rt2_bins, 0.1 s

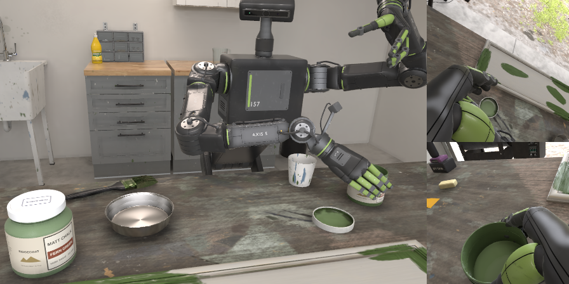R 521 134 863, -13 75 -65, 98 18 0, 94, tips 15 -9 124, 21 104 125, 4 96 125, -12 95 121, -28 105 102. L 469 107 1201, 19 -86 -47, -85 -38 36, 96, tips 15 12 123, 21 -106 124, 4 -106 125, -13 -107 122, -28 -104 102. Camera 1247 -472 1251, -91 22 -34, 22 97 4

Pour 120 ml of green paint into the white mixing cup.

0 128 128 128 128 128 128 47 128 128 128 128 128 128 128 127 128 128 129 128 128 128 128 128 128 128 128 128 128 0 128 128 128 128 128 128 128 128 128 128 128 128 128 128 128
